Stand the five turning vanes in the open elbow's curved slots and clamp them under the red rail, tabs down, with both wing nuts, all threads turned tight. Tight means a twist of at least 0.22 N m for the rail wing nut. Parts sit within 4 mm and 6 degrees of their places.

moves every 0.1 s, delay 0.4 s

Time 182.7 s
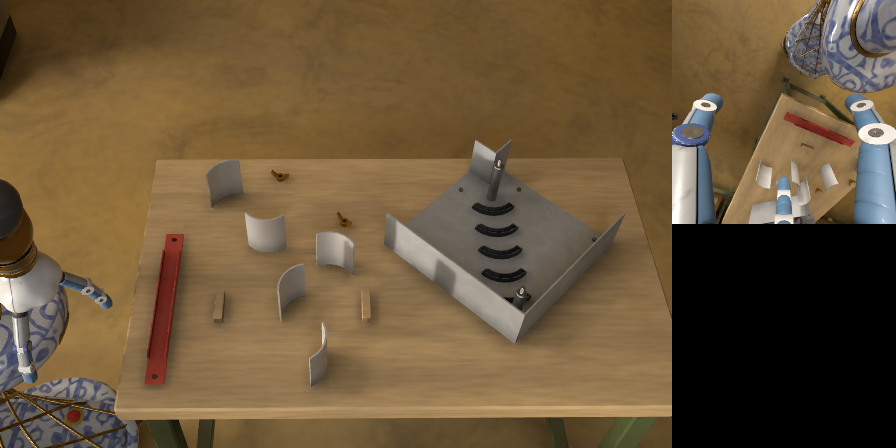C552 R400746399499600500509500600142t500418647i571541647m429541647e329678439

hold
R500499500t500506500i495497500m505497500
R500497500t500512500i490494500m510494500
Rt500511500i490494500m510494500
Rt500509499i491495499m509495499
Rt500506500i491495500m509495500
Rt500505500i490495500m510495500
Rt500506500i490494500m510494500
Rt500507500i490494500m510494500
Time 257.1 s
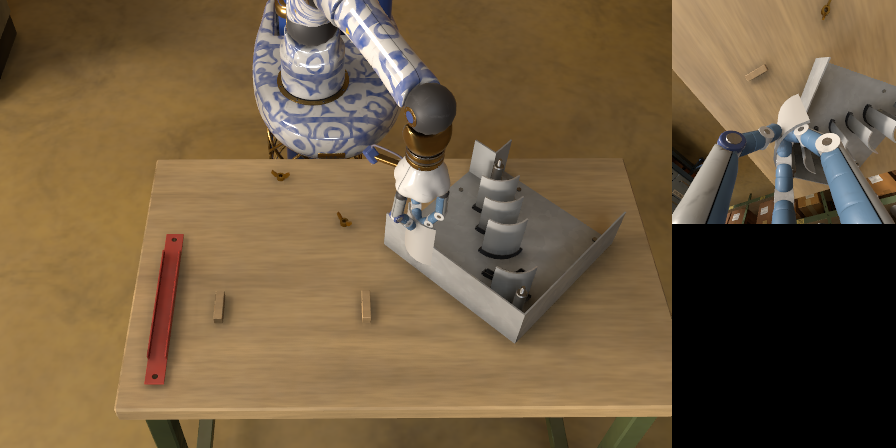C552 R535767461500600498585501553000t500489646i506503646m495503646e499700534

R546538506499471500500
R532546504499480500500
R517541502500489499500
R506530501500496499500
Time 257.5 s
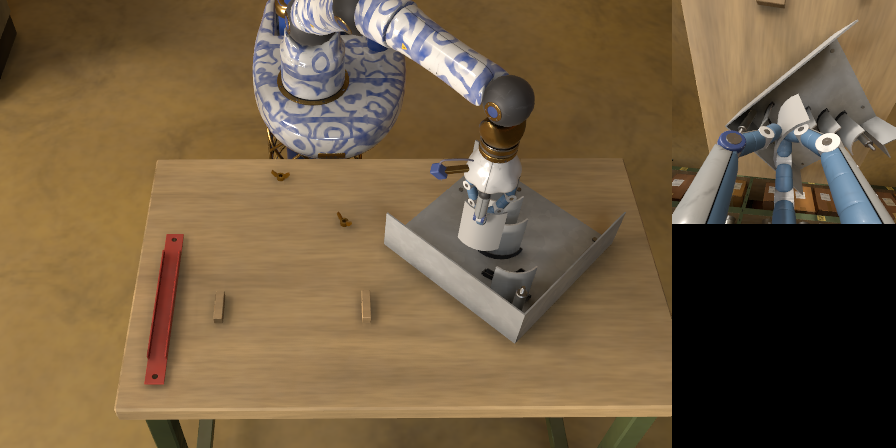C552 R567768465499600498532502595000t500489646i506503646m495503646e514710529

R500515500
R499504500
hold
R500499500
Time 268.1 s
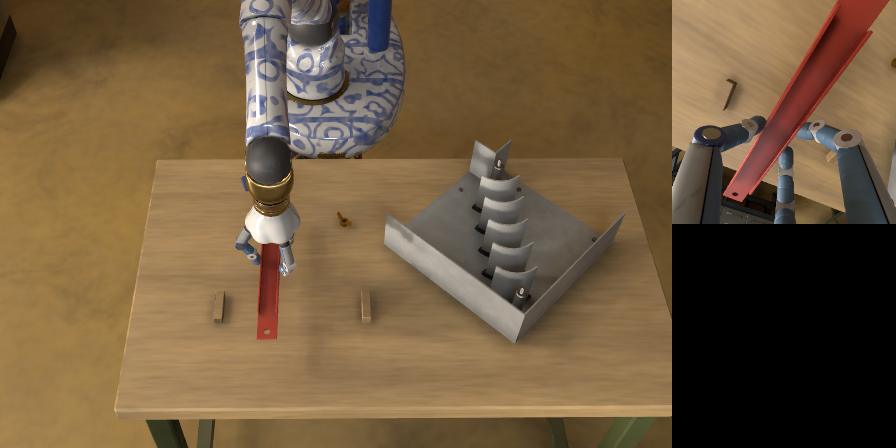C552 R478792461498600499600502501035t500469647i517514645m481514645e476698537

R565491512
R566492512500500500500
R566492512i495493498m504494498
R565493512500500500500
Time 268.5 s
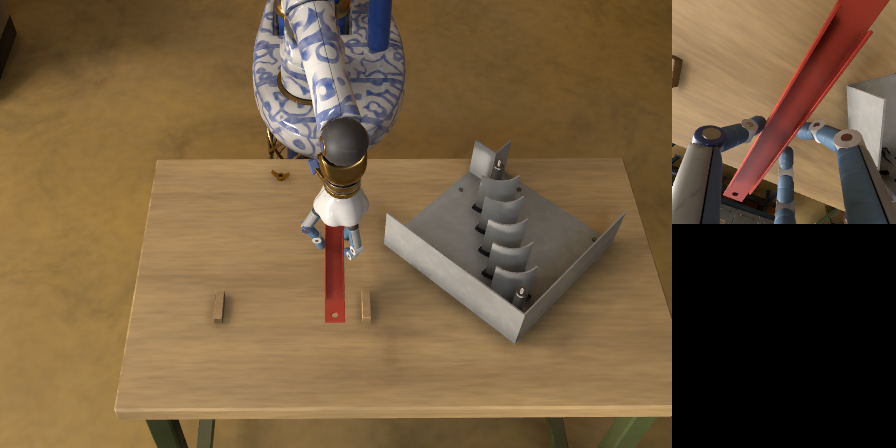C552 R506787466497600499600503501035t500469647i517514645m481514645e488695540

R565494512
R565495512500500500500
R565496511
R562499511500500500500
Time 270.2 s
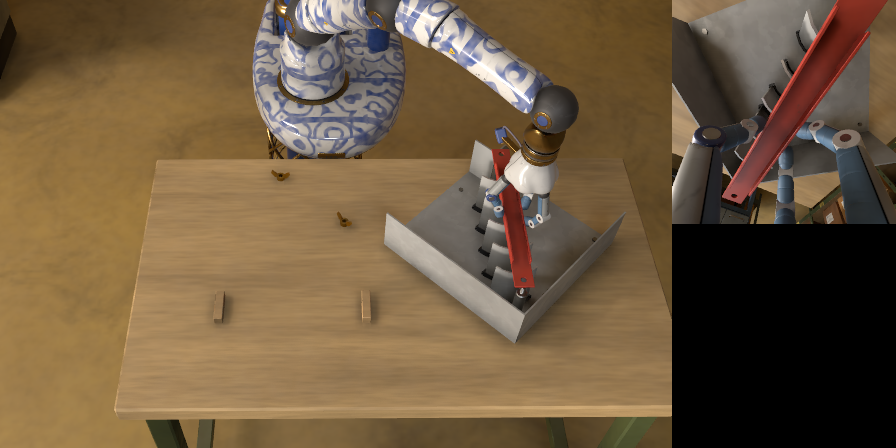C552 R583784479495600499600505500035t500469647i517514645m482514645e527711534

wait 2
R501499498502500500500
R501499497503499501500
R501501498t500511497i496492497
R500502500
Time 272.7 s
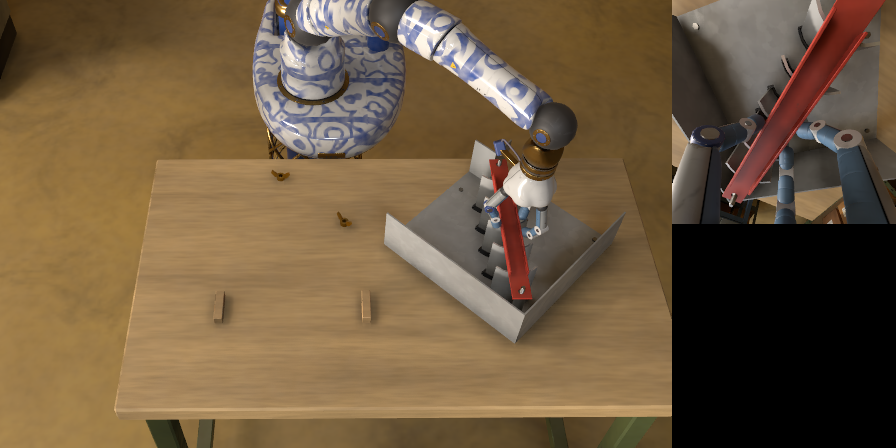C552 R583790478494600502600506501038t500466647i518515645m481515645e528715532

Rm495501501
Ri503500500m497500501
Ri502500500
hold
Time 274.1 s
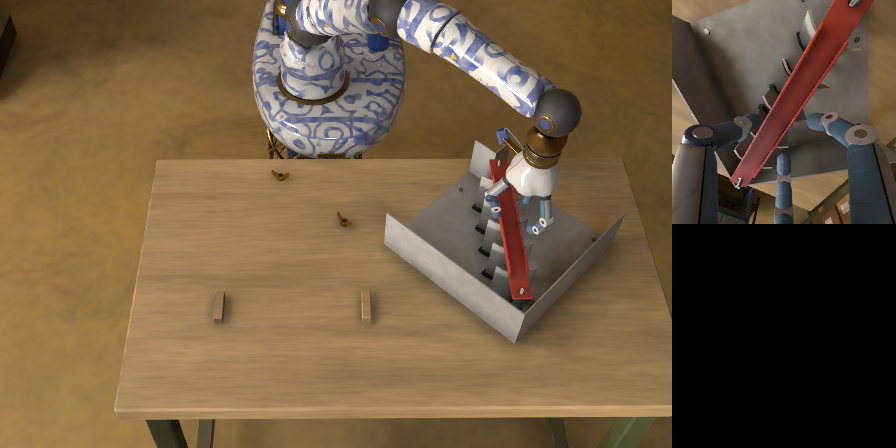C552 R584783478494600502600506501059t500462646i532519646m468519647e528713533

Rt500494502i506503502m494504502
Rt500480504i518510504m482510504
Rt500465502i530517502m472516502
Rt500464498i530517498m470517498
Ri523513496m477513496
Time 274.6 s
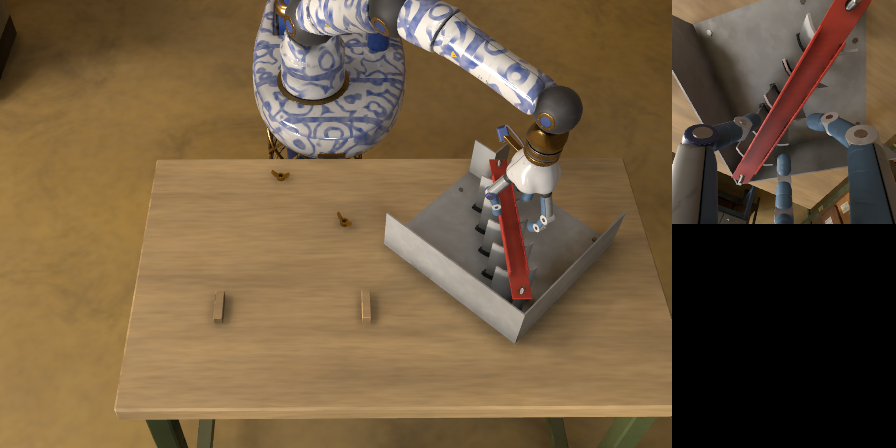C552 R583782478494600502600506501060t500462646i533519646m467519647e528713533

Rt500488497i512507497
hold
hold
hold
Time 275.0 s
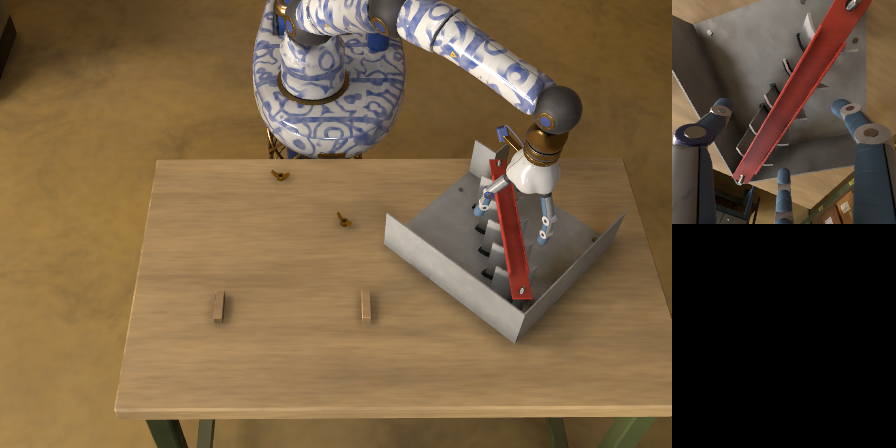C552 R583782478494600502600506501130t500425649i563536649m438536649e528713533

R494496502500498499500t500506500i498499500m502499500
R486493504500496499500t500512500i493496500m507496500
R475492507500494499500t500512500i490494500m510494500
R467493510500491500500t500510500i490495500m510495500
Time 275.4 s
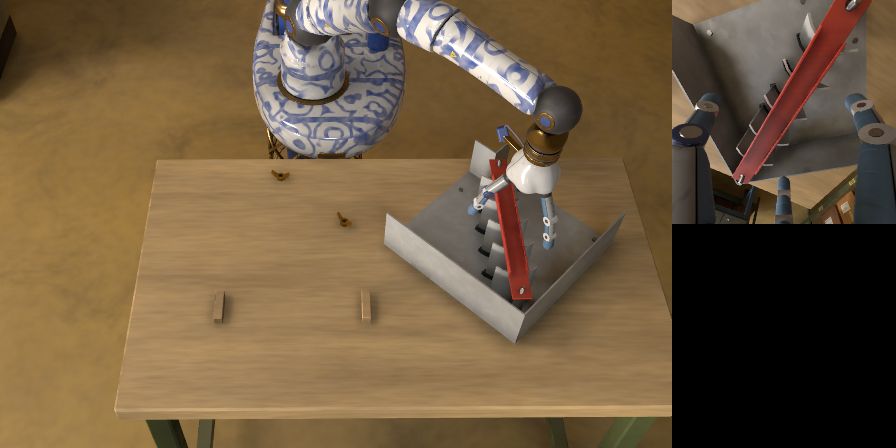C552 R583782478494600502600506501142t500417647i571541647m429541647e528713533

R459495512500488500500t500507500i491495500m509495500
R454496513500487499500t500505500i491495500m510495500
R451498514501487499500t500504500i491494500m509494500
R451500515501486499500t500505500i491494500m509494500
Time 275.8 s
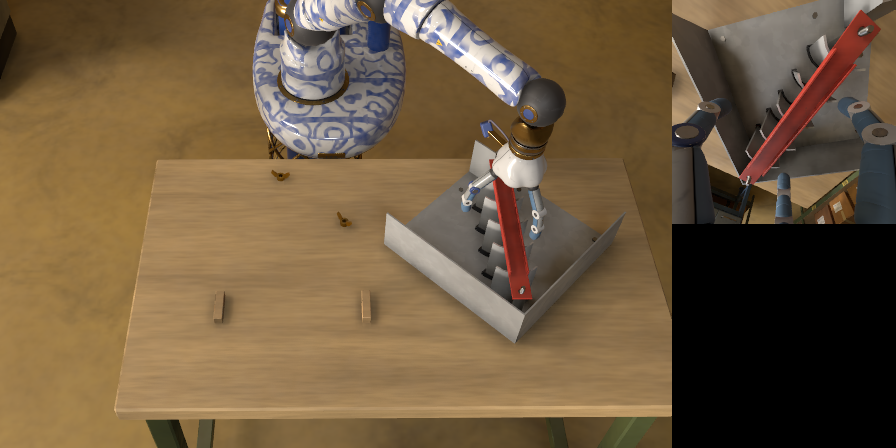C552 R578780480495600502600505506130t500428647i564537647m436537647e522707535

R452503514500486500500t500507500i491495500m509494500
R452505514500487500500t500508500i490495500m510495500
R452507514501487500500t500508500i490495500m510495499
R452509513501487500500t500508500i490494496m510494495
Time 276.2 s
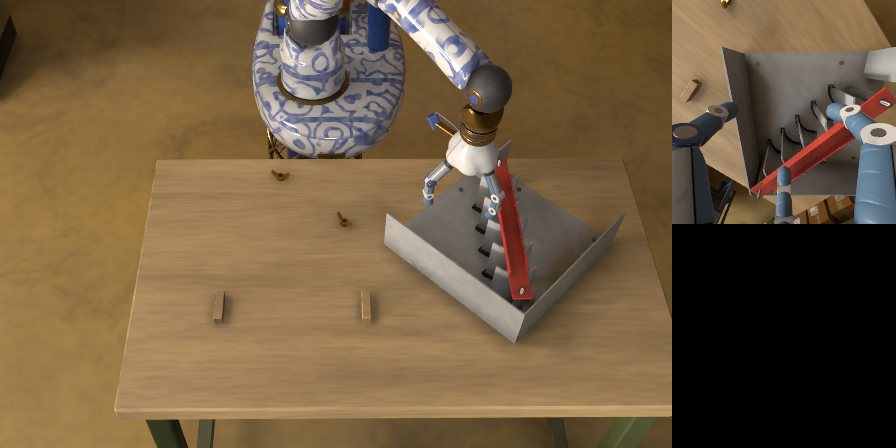C552 R556778486497600501596503527106t500436647i552530647m449530647e507694543

R453513513500487500500t500508500i490494492m510494491
R454517513500487499500t500508500i490494488m511494487
R457522512500488499500t500510495i490494489m510494490
R460527511500489500500t500512491i491495493m509495494
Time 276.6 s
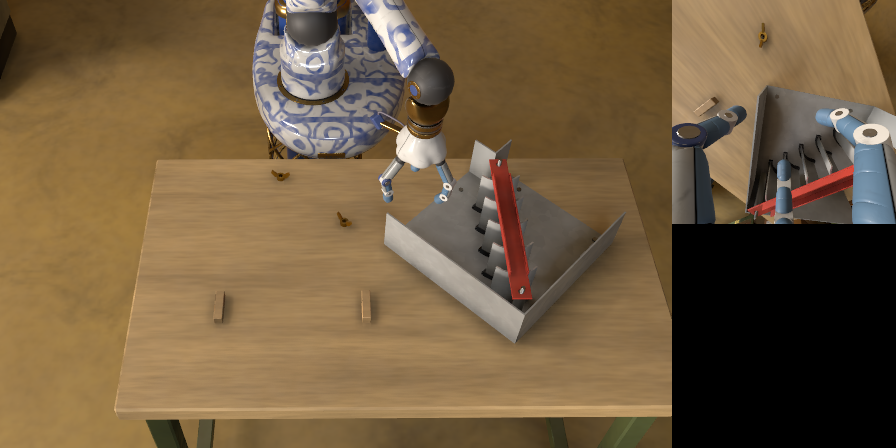C552 R535781493498600500589501547082t500446647i541524647m460523646e496686554

R466533509500490500500t500512488i492495497m507496498
R473538507500492500500t500512490i497498499m504498500
R484539504t500509494i496498500m503498500
R493536502500499501500t500507497i498499500
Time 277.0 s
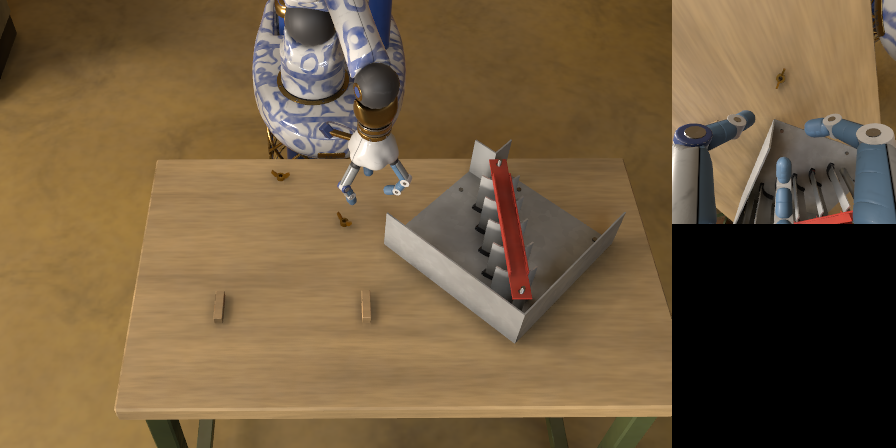C552 R518788498500600500580500561057t500455646i529517636m472516634e490683562

R498528501t500505499
R500519500t500497502i499499499m501499499
R500509500i495497498m504498498
Rt500503500i499500500m501500500
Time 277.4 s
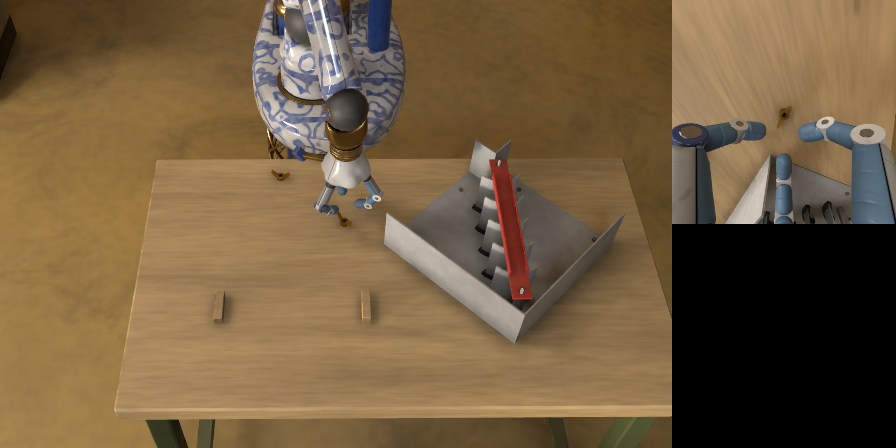C552 R506806501500600500572499569036t500471633i522513633m479512633e486685557

Rm499501501
Ri502501501m498501501
R500501500
R501507501500499500500
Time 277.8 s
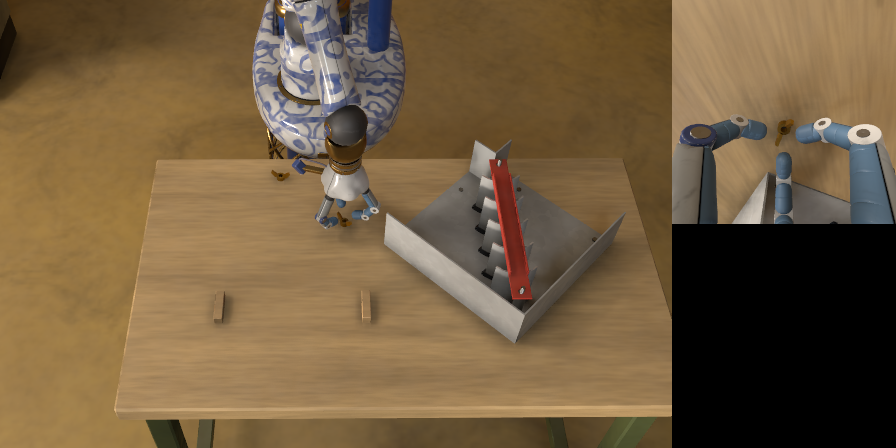C552 R506813501500600501572500569033t500471634i520511632m480511632e486688550

R501514501t500503500i498499500m502499500
R501517501t500505500i496498500m504498500
R500516501
R500509501t500504500i496498500m504497500
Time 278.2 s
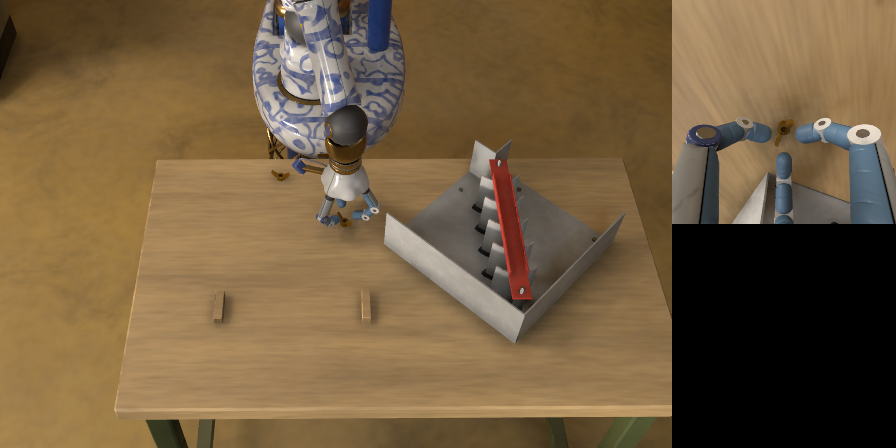C552 R506813501500600500572500569030t500476633i520511632m480512633e486688550

Rt500504500i496497500m504497500
Ri496498500m504498500
Rt500504500i496498500m504498500
Rt500498500i496497500m501500500
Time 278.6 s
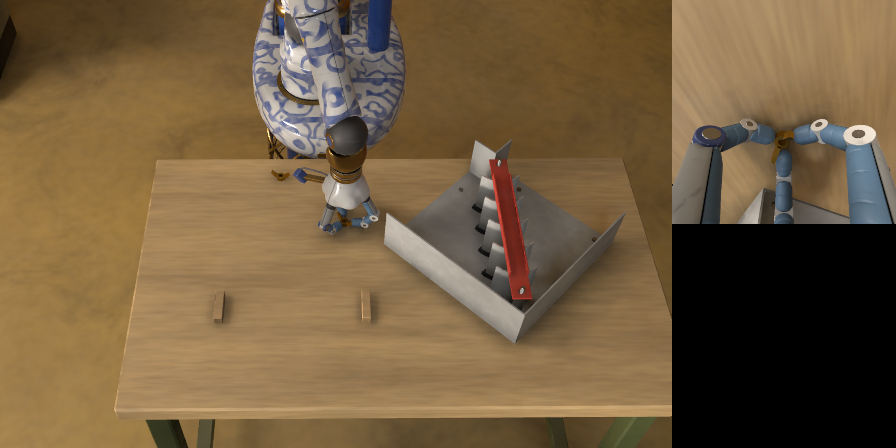C552 R506820502500600500571500570022t500481633i517510632m483510633e486691546

Rt500501499i498498499m502498499
Rt500503497i496497496m504497496
Rt500506496i495497495m506496495
hold
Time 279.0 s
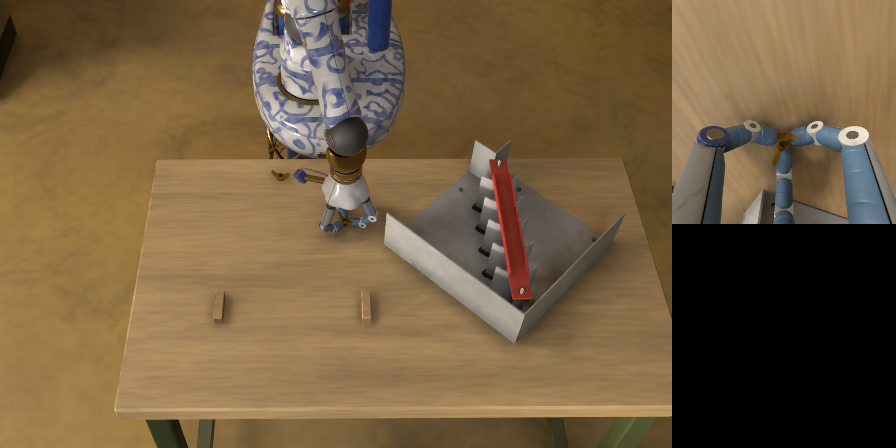C552 R506820502500600500571500570015t500484633i513508633m487508633e486691545

Rt500505498i495497497
R502494500i496497498m505496497
R506484501
R517475504
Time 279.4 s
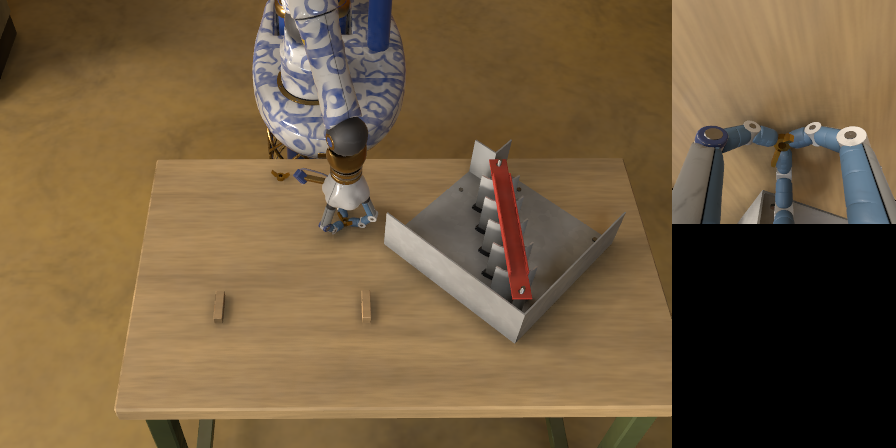C552 R506820502500600500571500570012t500484632i511507631m488507631e486691545

R532470507
R543468509
R550468510499501500500
R554470511
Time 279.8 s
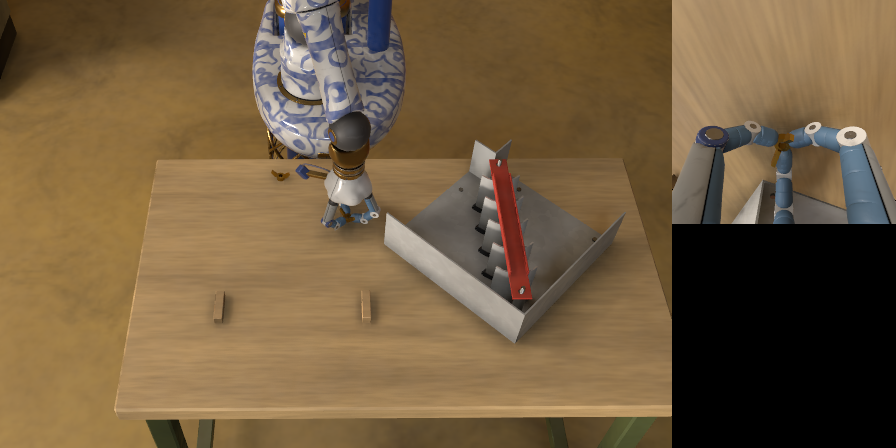C552 R508816502500600500572500570012t500484632i511507631m488507631e487690547

R556472512
R556474512
R556476512500500500500
R557478512500501500500t500505497i496496497m504495497
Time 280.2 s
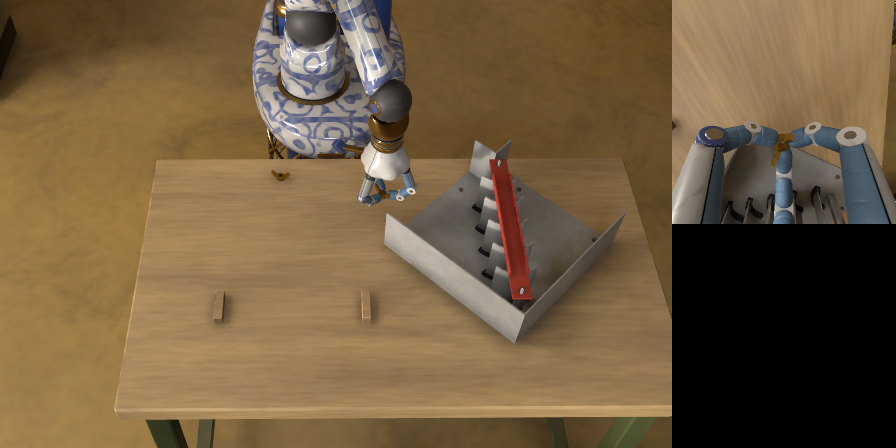C552 R524803505499600499572501569012t500484632i511507631m488507631e493685556

R558480512
R557485512
R553491511500501500500
R543499509
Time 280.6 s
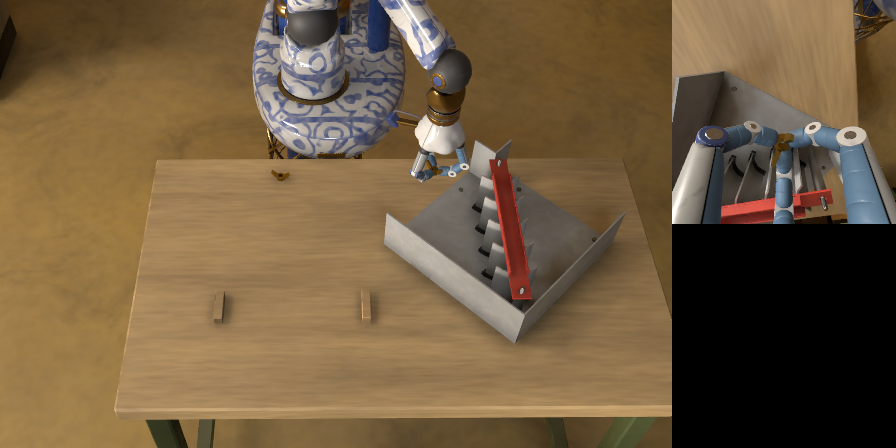C552 R552791511498600498572503569012t500484632i511507631m488507631e500685559

R528508505
R513510502
R504506501
hold
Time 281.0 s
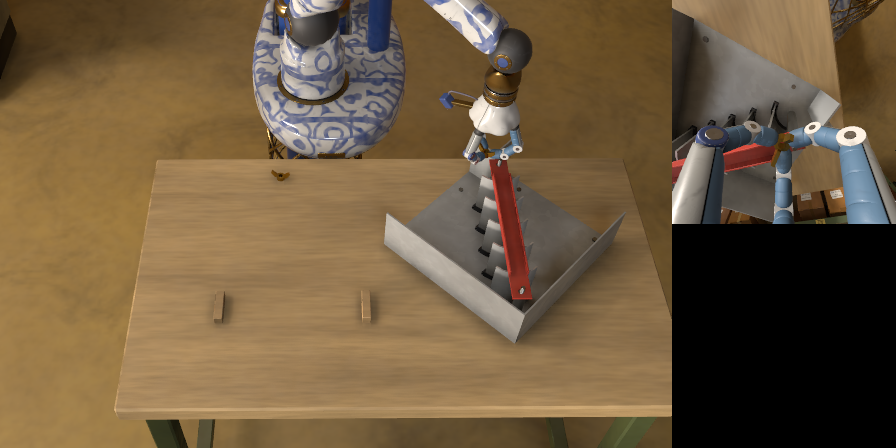C552 R576785515498600498573503568012t500484632i511507631m488507631e510689554

hold
hold
R501501499499500501500
R502504500
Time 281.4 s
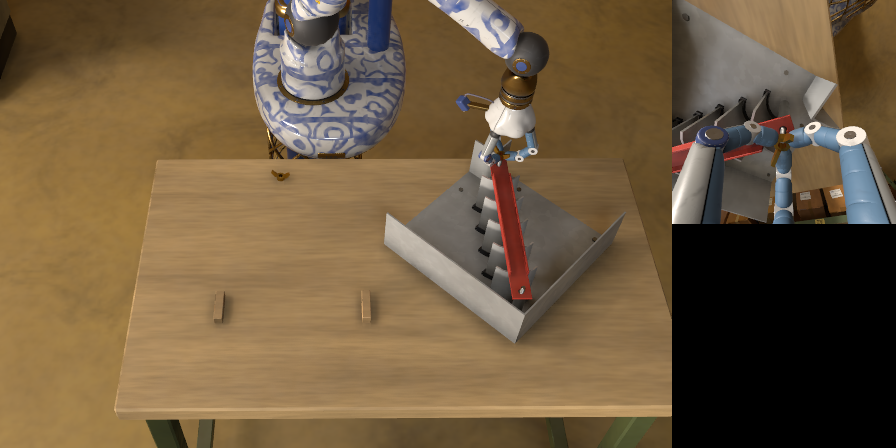C552 R581789517498600498573503568012t500484632i511507631m488507631e516692551

R501506500499500501500
R500507500
R500507500
R500507500
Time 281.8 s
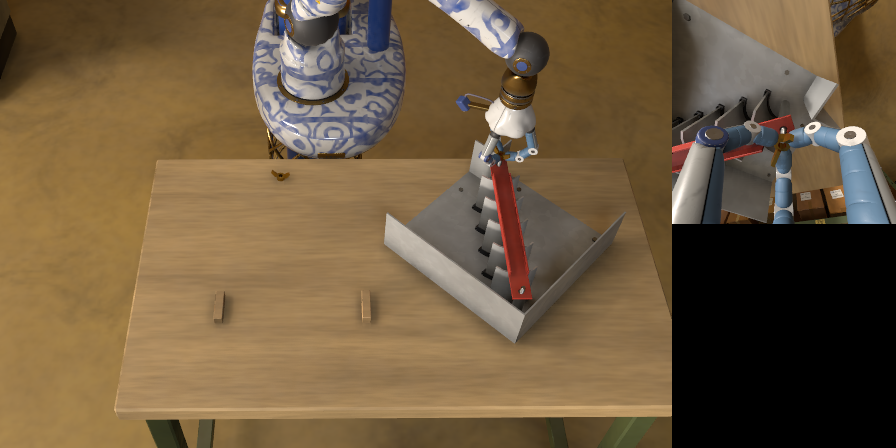C552 R581789516497600497573504568012t500484632i511507631m488507631e516692551

hold
R500501500
Rt500506496i497495497m503495498
hold
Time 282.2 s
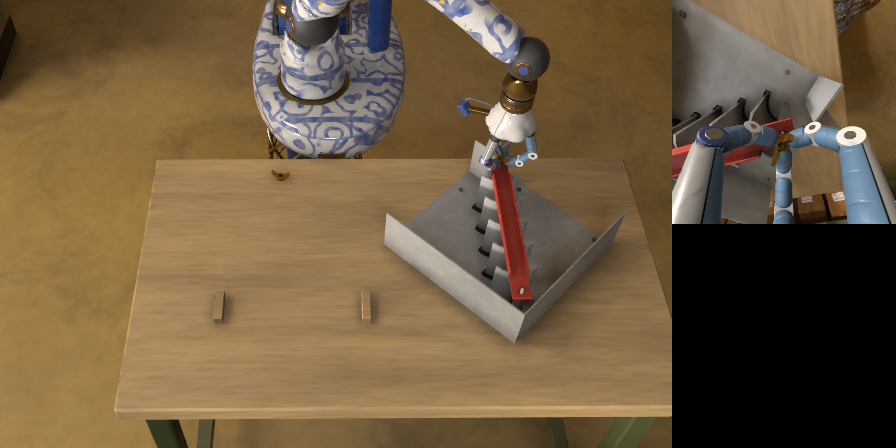C552 R581792516497600497573505568012t500484632i511507631m488507631e517693550

R500501500500504500500
R500501500500525500500
R500500499501547500500t500504497i497497498m503496498
R500500499501557500500t500501499i499500499m501498499
R500499499501559499500t500499500i500501500m499500500
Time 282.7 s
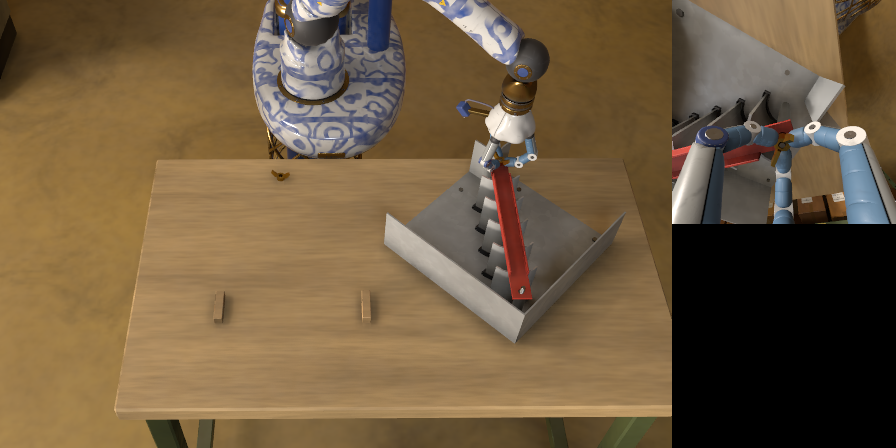C552 R581793516497600497574505567012t500484632i511506631m488506632e518693550

R499498499500559499500t500499500i501502500m498500500
R498497499500559499500t500499500i501502500m497499500
R498498499500560498500m496499501
R498497500500560498500m497498501
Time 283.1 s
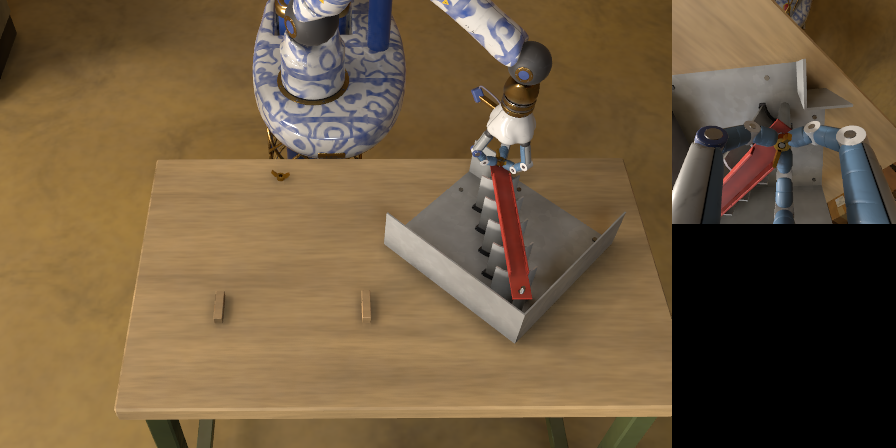C552 R582793516496600500600504506013t500484632i512506631m488508632e520693552

R498496500499559499500m497498500
R499494500499555500500t500498500i502501500m495498500
R499483501500535500500t500492500i508504501m489501500
R499473501500513500500t500487501i513507501m482504500
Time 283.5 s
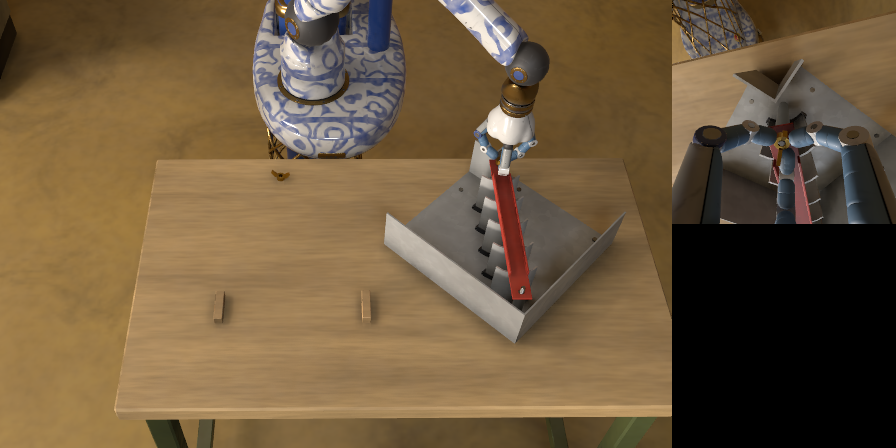C552 R582791516499600501568502426016t500482632i513508631m488511631e522692556

R499479501t500485505i516509507m477507505
R500492500t500485510i514509510m486508510
Rt500488512i513508512m491507512
hold
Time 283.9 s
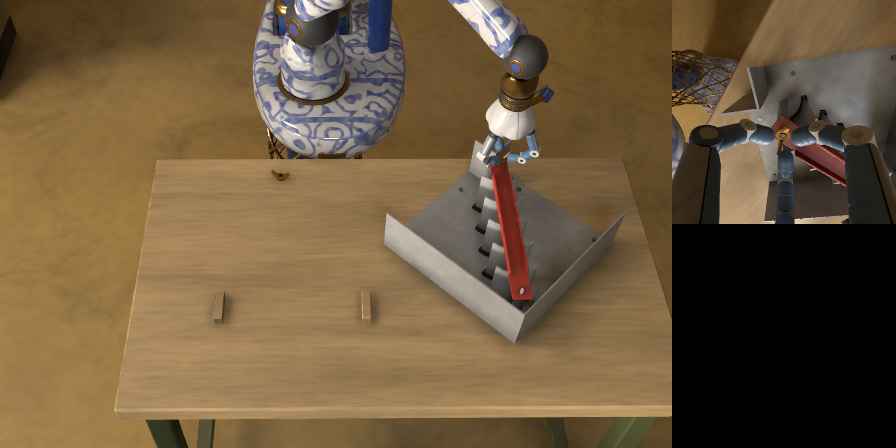C552 R581788516500600501512501401022t500480632i515509632m484512632e523690560

Rm500502504
hold
Rt500499499
Rt500498499
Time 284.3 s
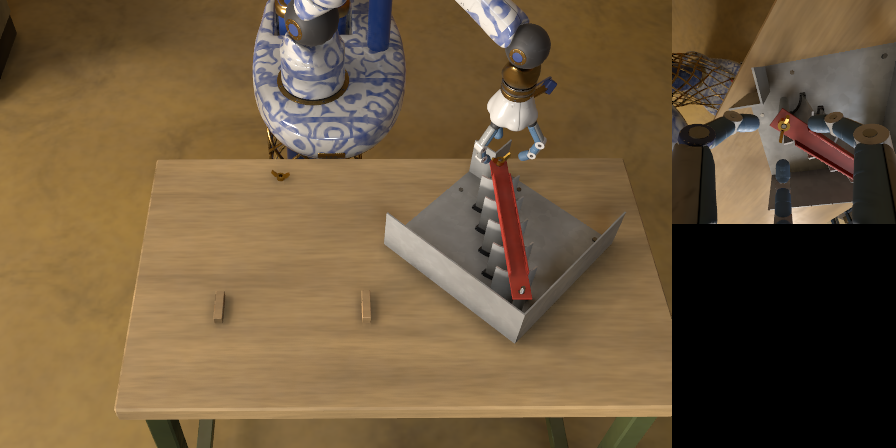C552 R581783516500600500510500400066t500460643i535520643m462520643e521689562

R500499499499499499500
R500495494494494498500
R500491489489490498500
R500493487488488498500
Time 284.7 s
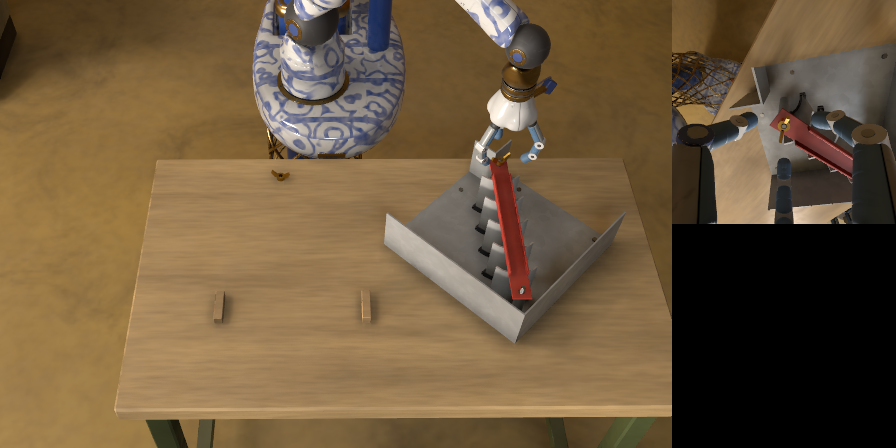C552 R581783516500600500510500401069t500458645i537522646m463522645e521689562

R500500488489489498500
R501510493493494498500
R501516499497498499500
R502513501
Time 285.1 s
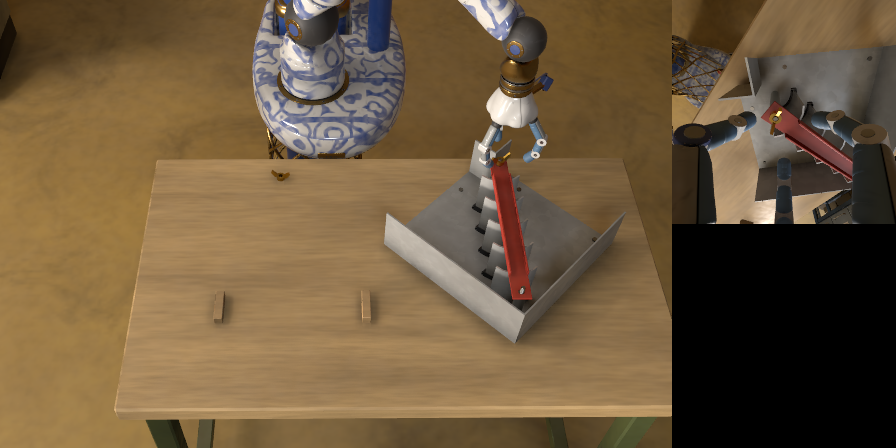C552 R581781513502600492518492402070t500457645i537522646m463522645e520688564

R505506501
R513501500
R520500496
R516500487
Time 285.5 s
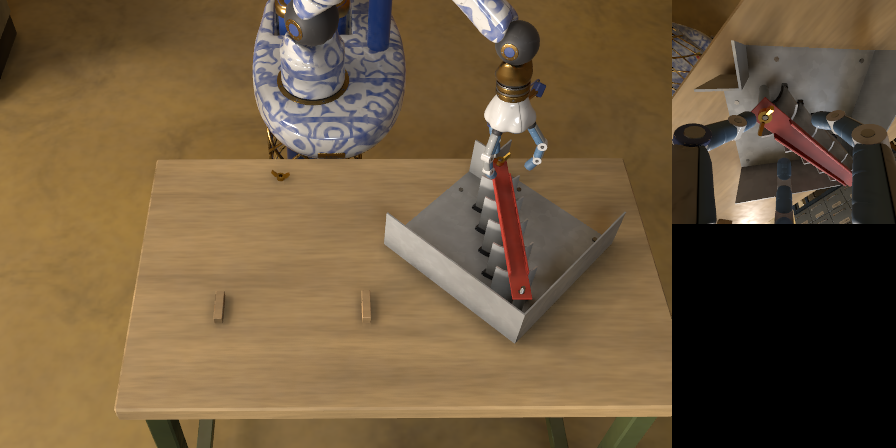C552 R582784510506598482528481406070t500457645i537522646m463522645e519687565

R506500480
R494500479t500503500
R485500484
R478499494t500505500
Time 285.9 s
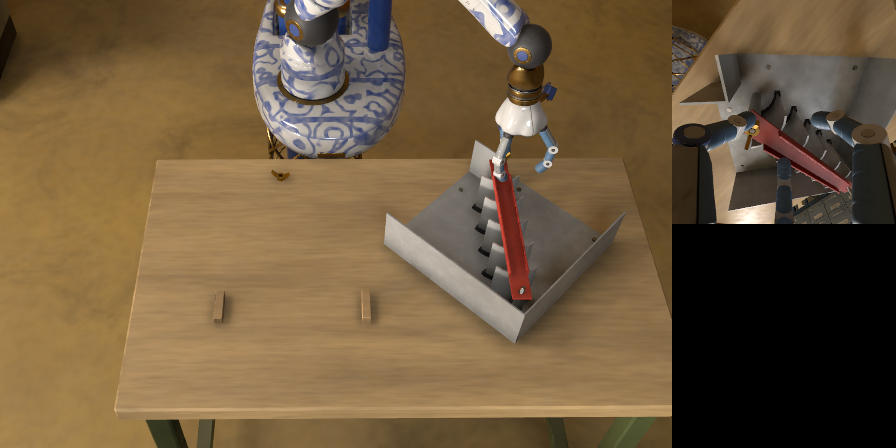C552 R588786509505598482528481406071t500455645i537522646m463522645e523689563

R477500505t500504500
R483501515
R493501521
R505501522t500497501
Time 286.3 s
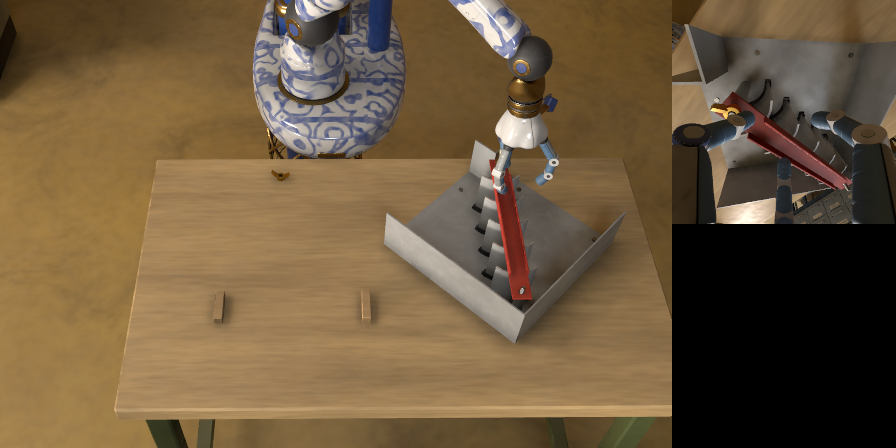C552 R586786502505598482528481406071t500455645i537522646m463522645e524691559

R514501518t500494501
R521501508t500493501
R522501496t500492501
R516500485t500497500
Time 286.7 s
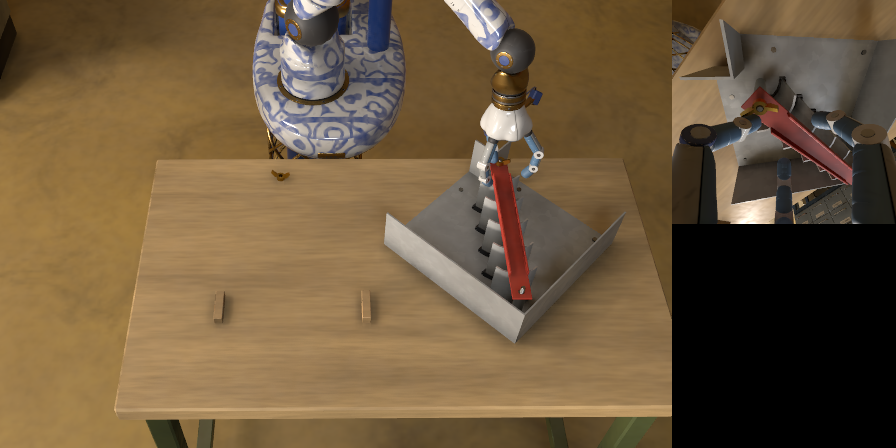C552 R580786507506598482527481406066t500463645i537522646m463522645e519688563

R505500479
R493500479t500502500
R484500485t500505500
R477500495t500506499
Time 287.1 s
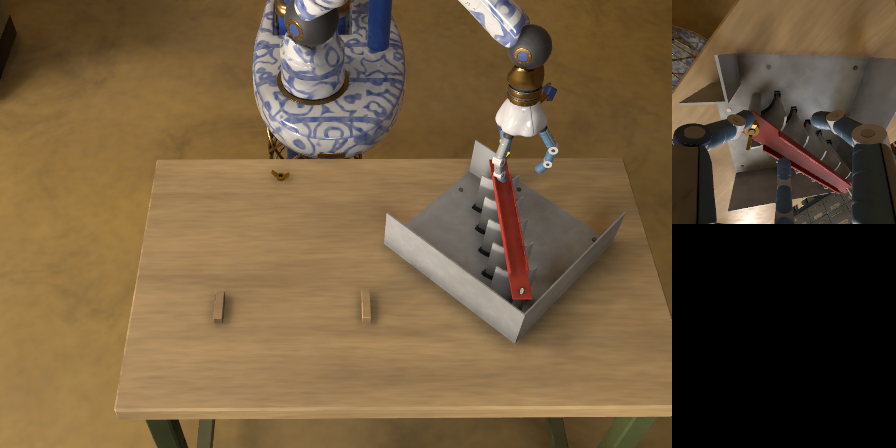C552 R588786509505598482528481406072t500454646i537522646m463522645e523690563

R477500506t500504499
R484500517t500502500
R494501523
R506501522t500497501
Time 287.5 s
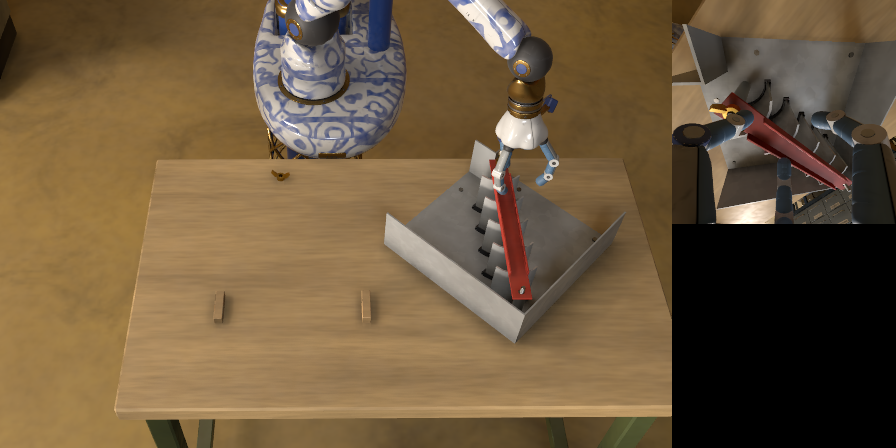C552 R585786502506598482527481406071t500455646i537522646m463522645e524691559

R515501516t500495501
R521501506t500494501
R522500495
R515500484
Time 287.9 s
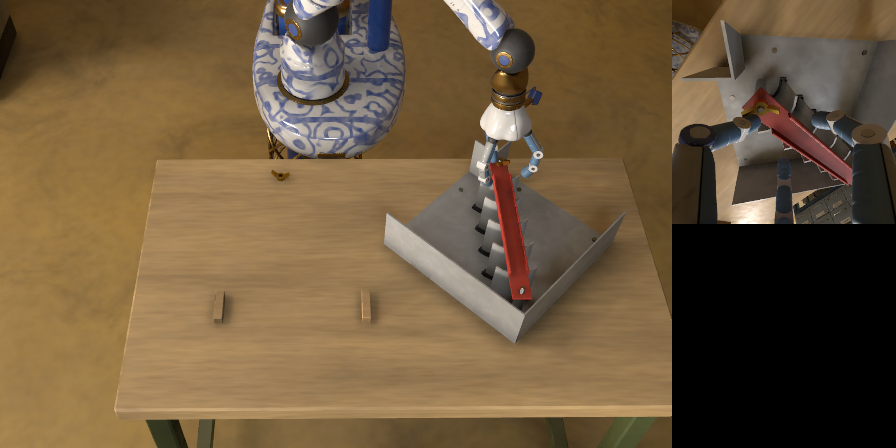C552 R580786508506598482527481406066t500462645i537522646m463522645e519688563

R504500479t500501499
R492500480t500503499
R483500486t500505499
R477500496t500506499
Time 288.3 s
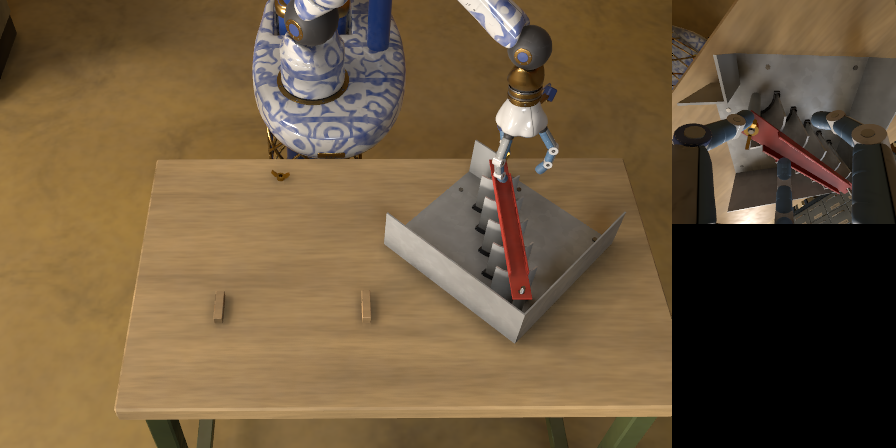C552 R588786508505598482528481406072t500453646i537522646m463522645e523690562

R477500507
R485501517t500501500
R495501522
R507501522t500497501
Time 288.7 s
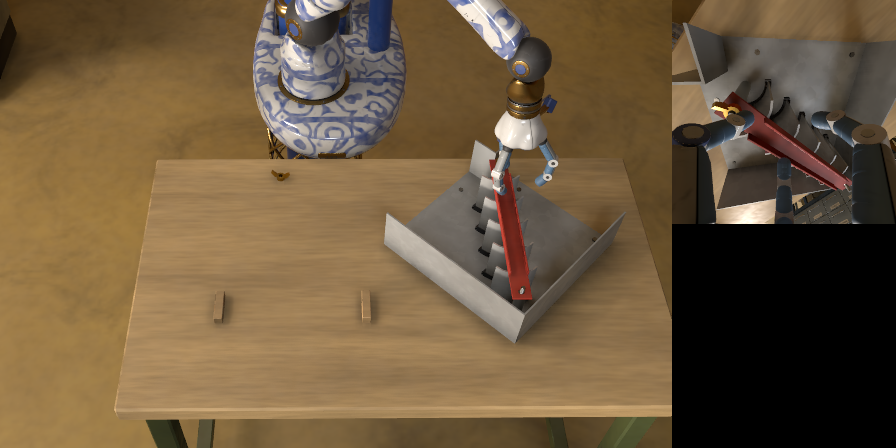C552 R585786502506598482527481406071t500456645i537522646m463522645e523691559

R516501516t500495501
R521501505t500494501
R521501494t500495501
R514500484
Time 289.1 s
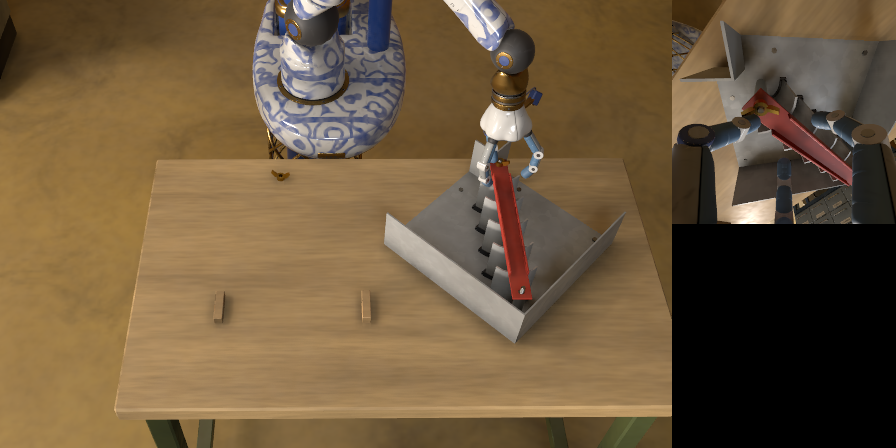C552 R580786508506598482527481406066t500462644i537522646m463522645e519688563

R503500479
R491500480t500503500
R482500486t500505500
R476500497t500506499
